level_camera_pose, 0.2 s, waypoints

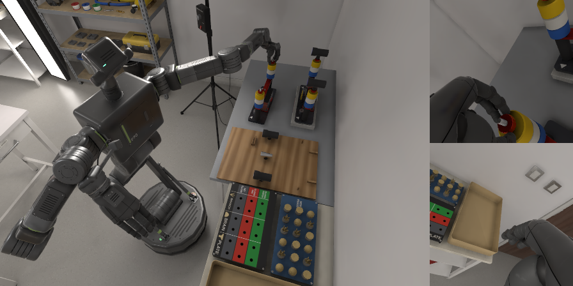R -252 677 278, 0 100 -1, 84 0 -54, 96, tips 15 -12 123, 21 106 124, 4 106 125, -13 107 122, -28 104 102. L 292 898 1287, 0 100 -1, -76 -1 -65, 22, tips 16 -28 124, 24 -67 125, 6 -63 125, -9 -40 61, -21 -39 55. Base. Camera 1126, -4 79 61, 100 5 0
R437669319500600499584500446096t500500500i500500500m500500500r500500500l500500500 L573724572500600499424499435022t500500500i500500500m500500500r500500500l500500500 B500500500

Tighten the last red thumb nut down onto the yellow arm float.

R437669319500600500584500446096 L573725572500600500452500412022t501500500r500500499l501500499
